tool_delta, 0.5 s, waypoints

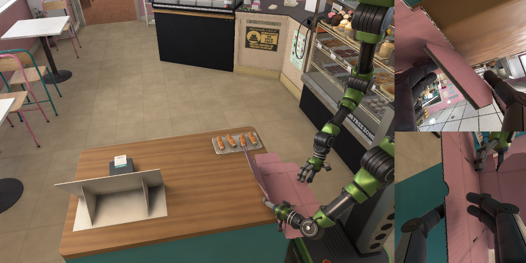R 473 1107 987, -68 37 -63, -44 -90 -4, 20, tips 0 -19 146, 12 18 146, -12 18 147. L 304 1085 845, -10 50 86, -93 -36 9, 72, tips 0 46 146, 12 -40 146, -12 -45 147. Base. Camera 1123, -3 62 79, 100 4 0

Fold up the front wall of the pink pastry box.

R499545507551501536491t500502498i500499500m500500500 L506490506501503503524t500500500i500453490m500500500 B500500500
